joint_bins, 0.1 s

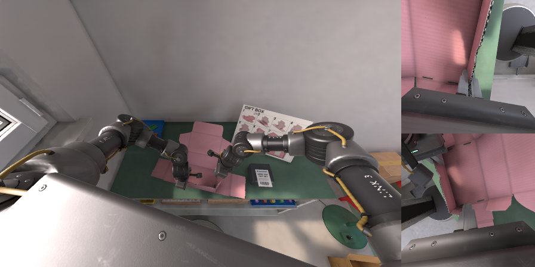R joints 75 4 -116 91 -46 -13 81, 428 28 929, -1 27 -96, 100 3 0, 0. L joints 59 25 -114 100 -55 -35 72, 351 185 828, 2 0 -100, -100 -4 -2, 3. Torso joints 936. Base. Camera 121 22 1626, 60 18 -78, 29 -96 0

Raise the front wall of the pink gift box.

128 128 128 128 128 128 128 0 128 128 128 128 128 128 128 0 128 128 128 128
